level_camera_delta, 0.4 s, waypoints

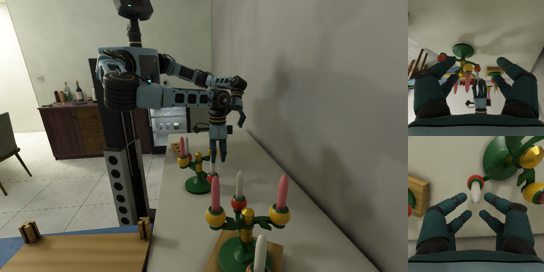R 45 342 686, 0 100 -1, -3 1 100, 28, tips 19 -23 131, 19 21 131, -19 14 132, -19 -16 131. L 133 297 967, -22 82 -53, 92 -1 -39, 70, tips 18 43 131, 19 -43 131, -19 -43 131, -19 43 131. Base. Camera 532, -1 35 94, 100 2 0

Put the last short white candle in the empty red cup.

R499464499500500500530t500485500i500516500m500523500r500479500 L500500500500500500501t500500500i500500500m500500500r500501500 B500500500
